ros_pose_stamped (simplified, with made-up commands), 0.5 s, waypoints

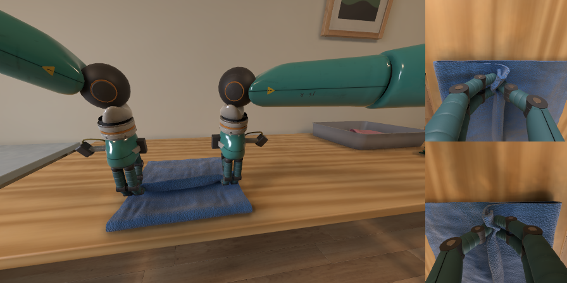R 548 -107 46, 24 -1 -97, -97 0 -24, 1, tips 0 -13 145, 12 4 146, -12 5 147. L 543 123 44, 23 0 -97, 97 0 23, 0, tips 0 10 146, 12 -6 147, -12 -7 147. Base. Head -9 17. Camera 200 -14 260, 94 -14 -30, -15 -99 0
right_pose: {position: {x: 0.5479, y: -0.1067, z: 0.0458}, orientation: {x: -0.703, y: 0.701, z: -0.089, w: 0.084}}
right_gripper: {position: 0.0010}
right_thumb: {thumb_x: 0.0000, thumb_y: -0.0135, thumb_z: 0.1449}
right_index: {index_x: 0.0115, index_y: 0.0042, index_z: 0.1462}
right_middle: {middle_x: -0.0115, middle_y: 0.0051, middle_z: 0.1467}
left_pose: {position: {x: 0.5425, y: 0.1234, z: 0.0444}, orientation: {x: 0.704, y: 0.701, z: 0.082, w: 0.081}}
left_gripper: {position: 0.0000}
left_thumb: {thumb_x: 0.0000, thumb_y: 0.0096, thumb_z: 0.1459}
left_index: {index_x: 0.0115, index_y: -0.0063, index_z: 0.1474}
left_middle: {middle_x: -0.0115, middle_y: -0.0070, middle_z: 0.1474}
base: {forward: 0.0000, left: 0.0000, turn_left: 0.000}
head: {pan: -0.148, tilt: 0.302}

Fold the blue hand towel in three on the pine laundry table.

right_pose: {position: {x: 0.5485, y: -0.1067, z: 0.0433}, orientation: {x: -0.702, y: 0.701, z: -0.090, w: 0.084}}
right_gripper: {position: 0.0000}
right_thumb: {thumb_x: 0.0000, thumb_y: -0.0037, thumb_z: 0.1410}
right_index: {index_x: 0.0115, index_y: -0.0027, index_z: 0.1433}
right_middle: {middle_x: -0.0115, middle_y: -0.0037, middle_z: 0.1427}
left_pose: {position: {x: 0.5436, y: 0.1231, z: 0.0419}, orientation: {x: 0.704, y: 0.700, z: 0.085, w: 0.084}}
left_thumb: {thumb_x: 0.0000, thumb_y: -0.0025, thumb_z: 0.1406}
left_index: {index_x: 0.0115, index_y: 0.0035, index_z: 0.1429}
left_middle: {middle_x: -0.0115, middle_y: 0.0036, middle_z: 0.1425}
head: {pan: -0.147, tilt: 0.303}
